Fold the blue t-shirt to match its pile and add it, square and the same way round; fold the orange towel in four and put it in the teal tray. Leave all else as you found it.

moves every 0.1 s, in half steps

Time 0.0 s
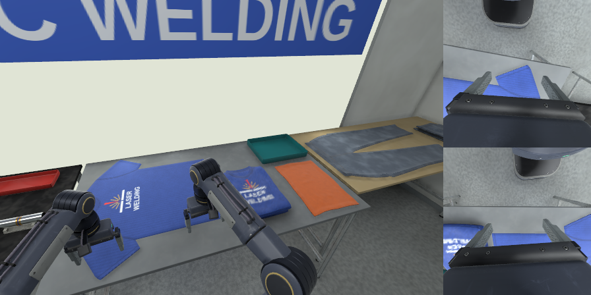C533 R491651361500600500408500461110e538613303 L409662340500600500408500461110e401614263

R500498497 L500498497
R500496497 L500496497
R500486497e500488500 L502486499e500488500
R499474498e500474500 L502474499e500474500
R499464498e500462500 L500464497e500462500
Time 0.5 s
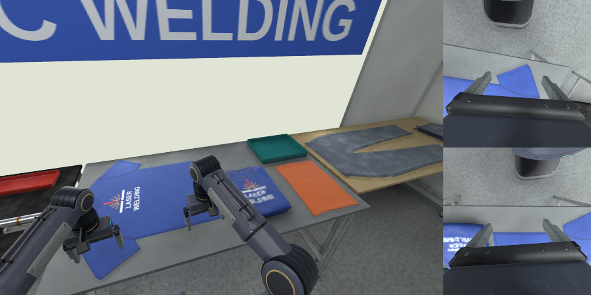C533 R490648361500600500408500461110e538611303 L409658340500600500408500461110e401611263

R502454499e498458501 L499454498e500458500
R502444499e497456503 L499444498e501456502
R500444497e497456503 L502444499e501456502
R500452497e498456501 L500452497e501456502
R500458497e501458502 L500458497e498458501
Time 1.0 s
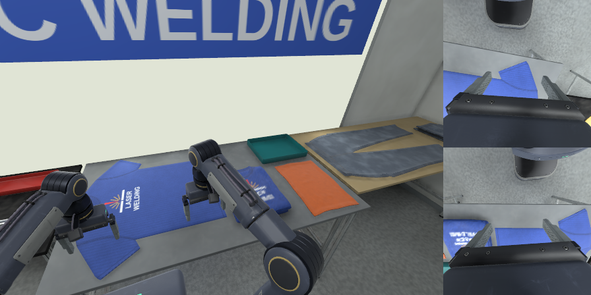C533 R491635361500600500408500461110e537600303 L409645340500600500408500461110e401600263

R499456498e501456502 L500456497e498456501
R499454498e498456501 L500454497e500456500
R502458499e500458500 L499458498e500458500
R502458499e500458500 L499458498e500458500
R500456497e500456500 L502458499e500458500
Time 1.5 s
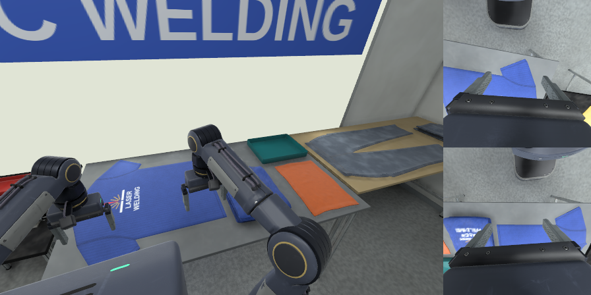C533 R491624362500600500408500461110e538588303 L409634340500600500408500461110e401589263

R500456497e500456500 L502456499e500456500
R500454497e500456500 L500454497e500456500
R500456497e500456500 L500456497e500456500
R500456497e498458501 L500458497e500458500
R500456497e498458501 L500456497e500458500
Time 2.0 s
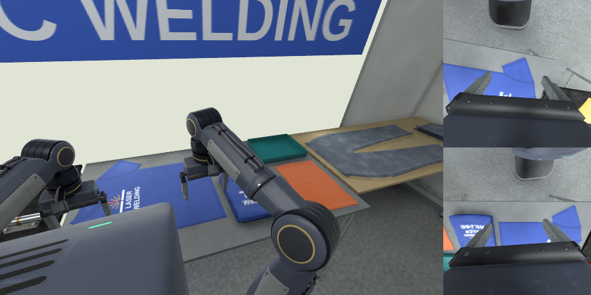C533 R491612361500600500408500461110e538577303 L409623340500600500408500461110e401577263

R499460498e500458500 L500458497e500458500
R499468498e502458499 L500466497e499458498
R500478497e502468499 L499478498e499468498
hold
hold
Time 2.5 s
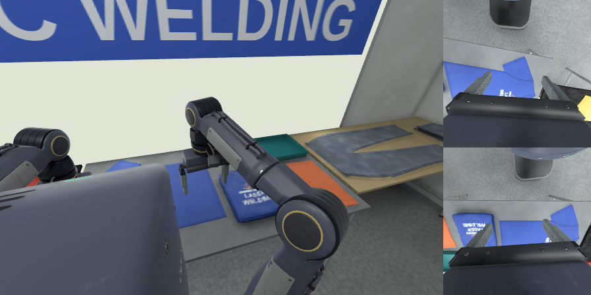C533 R491607361500600500408500461110e538568303 L408617340500600500408500461110e401568263

L502498499
hold
hold
B501500499
L500498497 B510500496
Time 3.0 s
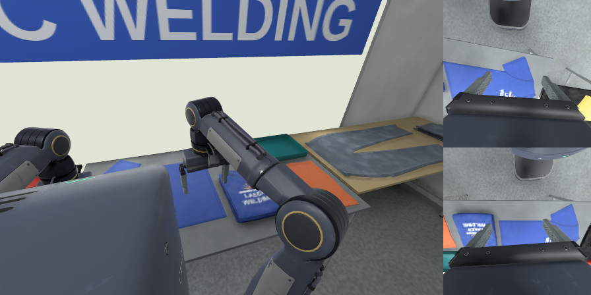C533 R491606361500600500408500461110e538568303 L409617340500600500408500461110e401569263

B525500491
B541500486
B552499482
B556499480
B554499480
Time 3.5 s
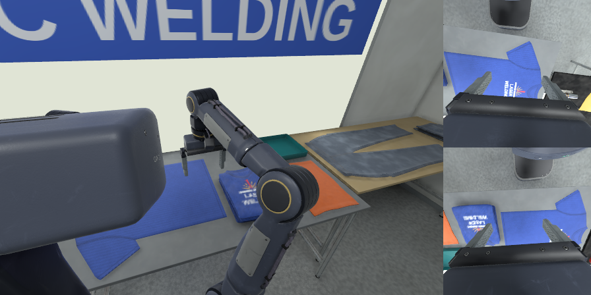C533 R488607383500600500406500467110e533568319 L405617366500600500406500467110e394569286

B546499483
B533499488
B516500494
hold
hold
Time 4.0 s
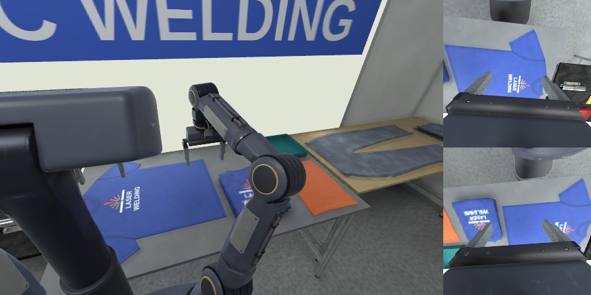C533 R488606392500600500405500469110e530568329 L405616378500600500405500469110e389569302

hold
hold
R500500503
hold
hold
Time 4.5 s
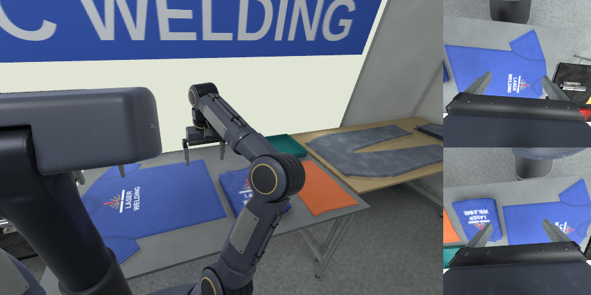C533 R488606393500600500405500469110e530568330 L404617379500600500405500469110e390569303

hold
hold
R500504500500498500500 L496504498500502500500
R501510504500494500497 L492510499500506500497
R503520510500488500500 L486518501500512500500
R504530515500482500500 L481526502500518500493
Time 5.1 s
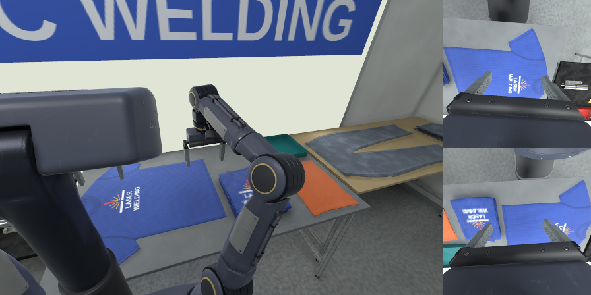C533 R488609394500600500406500465110e530568330 L403619379500600500403500474107e389569302

R506544521500476500500 L473536504500524500500
R507554528500470500491 L465546505500530500495
R509562534500466500500 L459554507500534500500
R510566535503464500495 L458558508500536500495
R512570537503460500500 L455562508501538502500
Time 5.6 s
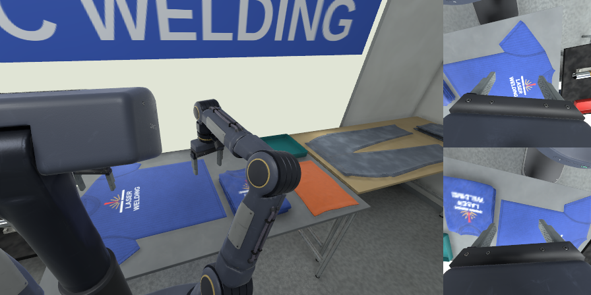C533 R490621401500600499417500444093e529569334 L395630381500600499400500498093e386570304

R509570537500460500495 L455562508503540500495
R509570537500462500500 L455560508502540499500
R510570538500462500494 L453560509500538500495
R512572537503460500500 L453562509500538500500
R510572538503460500495 L455562508501540502494
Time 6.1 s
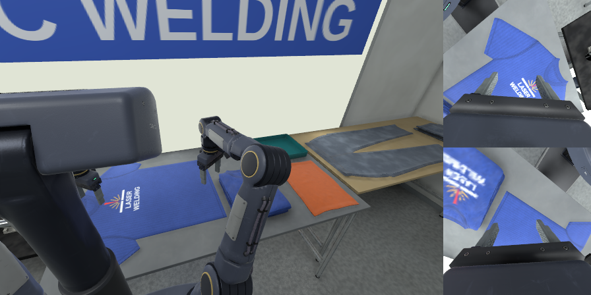C533 R493643412500600499445500416082e526571343 L382648384500600499407501536083e381573307

R510570538500460500500 L455562508501540502500
R509568537500462500495 L455560508500538500495
R510570538501462502500 L453562509500538500500
R510570535503460500495 L455560508501538502495
R512570537502460499500 L455560508501540502500
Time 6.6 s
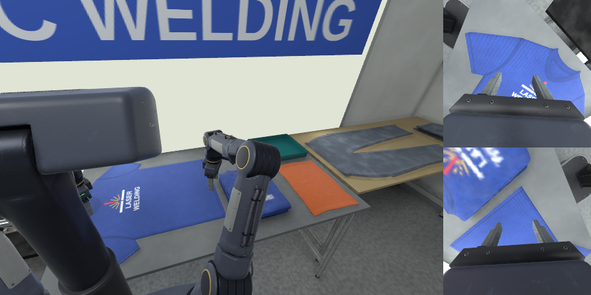C533 R495661423500600500478500402067e525577355 L370665386500600499425500566067e375578314

R510570538502460499495 L455562508502540499495
R509572539500462500500 L453562509502540499500
R509568537501462502496 L456560510501538502496
R509566534501464502500 L459556507501536502500
R509558531502468499500 L464550506500532500500
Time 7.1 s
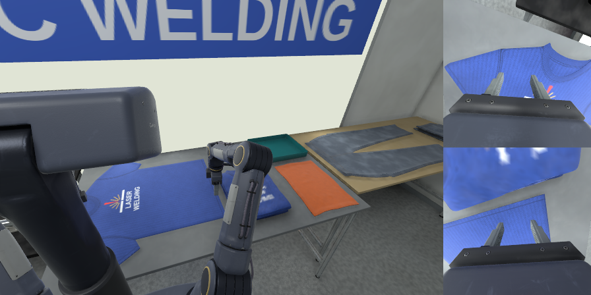C533 R498680433500600500514500401058e524586368 L358681389500600500453500588058e368586320

R507548525502474499500 L468542505500526500500
R505536519501480502497 L475532504500520500497
R504522512501486502500 L484520503501514502500
R503514507500490500500 L490512500501508502500
L496504498500504500500
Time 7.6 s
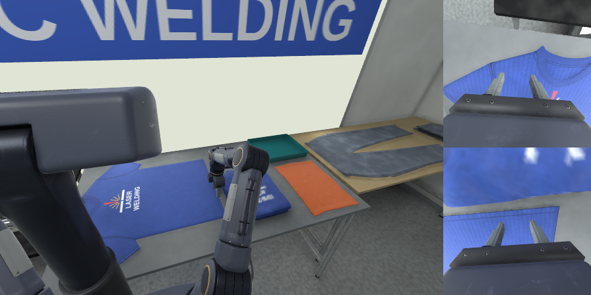C533 R499689438500600500531500405055e525592374 L352689390500600500468500595055e364591323

hold
hold
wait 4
R502498496 L502498496
hold
hold
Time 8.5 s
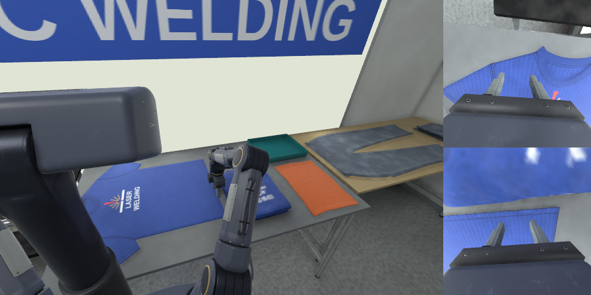C533 R499689438500600500531500405055e525592374 L352689390500600500469500595055e364591323

hold
R499512496 L500512497
R498526491 L501526494
R497540490 L501540492
R498544488 L501544492503500500500
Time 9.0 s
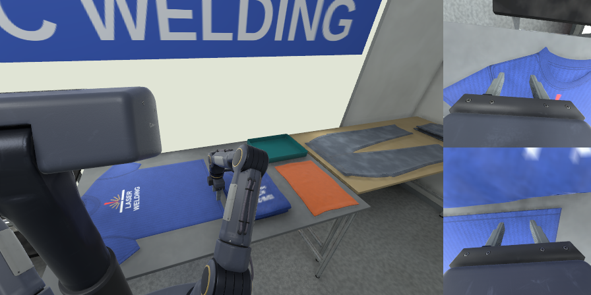C533 R499694437500600500531500405055e524593376 L352694389500600500469500595055e363592325

R498542488 L501544492
R498534491 L501534492
R499518496 L502518496
R500506497502500499500
R500498497
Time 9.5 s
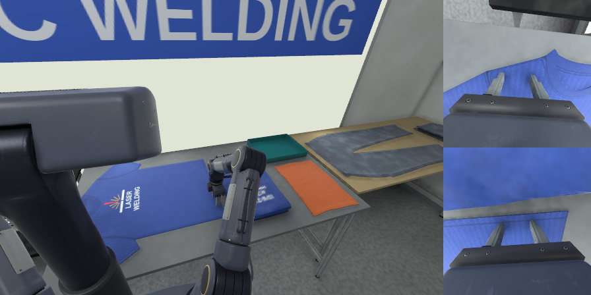C533 R498702436500600500531500405055e524596378 L352702388500600500469500595055e362595326

L500498497
hold
hold
R502500499 L502500499
R502502499 L502502499
R502506499 L502504499
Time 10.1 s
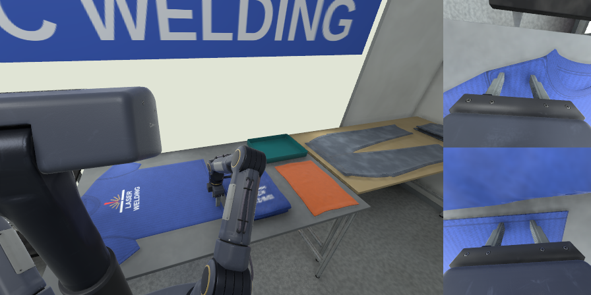C533 R498702435501600500531500405055e524596378 L353702388500600501469499595055e362595326

R499506498 L499506498
R499506498 L499506498
R500506497 L500506497
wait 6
R500504497500500500495 L500504497500500500495
hold
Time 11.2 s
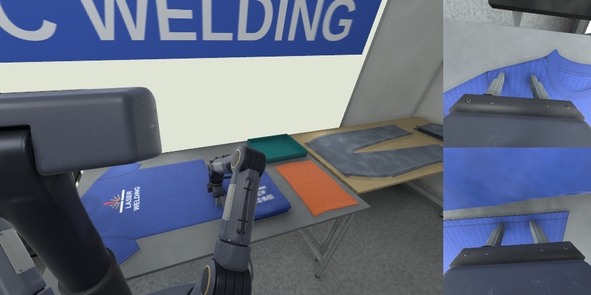C533 R498703435501600500531500405055e524596378 L353703388500600501469499595055e362595327

hold
R500506497
R500506497500500500497 L500504497500500500497
R500504497
R500504497500500500497 L500504497500500500497
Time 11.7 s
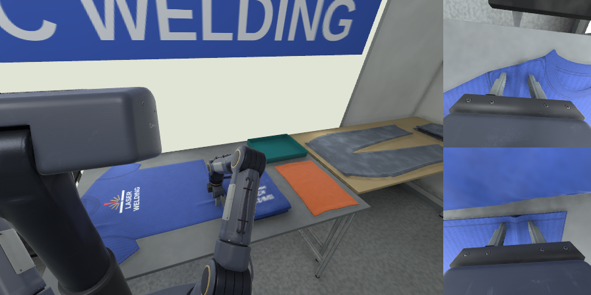C533 R498703435501600501531500405047e524596378 L353703388500600501469499595047e361595327

R500506497
R500506497500500500497 L500506497
hold
R500504497 L500504497
hold
R500506497
hold
R500504497498500501503
